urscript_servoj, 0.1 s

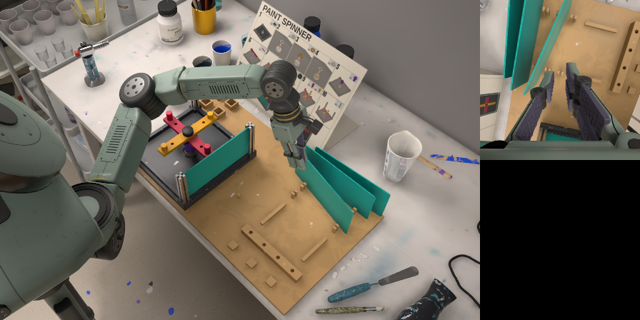R joints -43 102 69 95 71 92 14, 739 -124 187, 9 -30 -95, -95 -30 0, 17. Torso joints 590. Camera 146 -634 1195, 37 48 -80, 78 -62 -1
servoj([-0.7483, 1.7739, 1.2066, 1.6665, 1.2372, 1.5971, 0.2491])
rq_move(219)
set_torso([0.590])

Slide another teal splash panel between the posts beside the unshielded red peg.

servoj([-0.5736, 1.7677, 1.2494, 1.4614, 1.2428, 1.6661, 0.5650])
